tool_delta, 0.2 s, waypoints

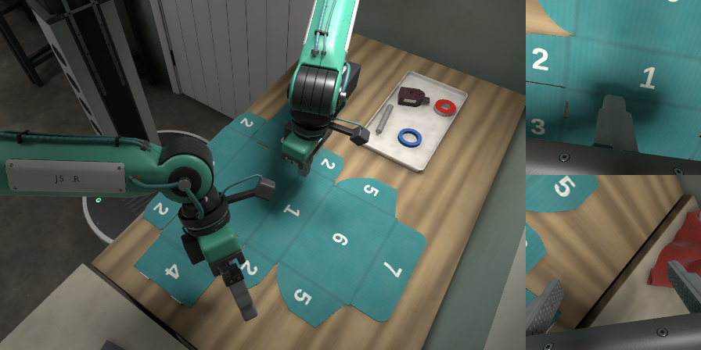R -44 579 215, 28 86 -43, 33 -51 -79, 110. L 80 632 480, -1 100 0, -58 -1 -82, 0. Base. Camera 1502, -1 81 59, 100 1 0

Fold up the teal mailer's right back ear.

R492485505517490540500 L500500500500500500501 B500500500
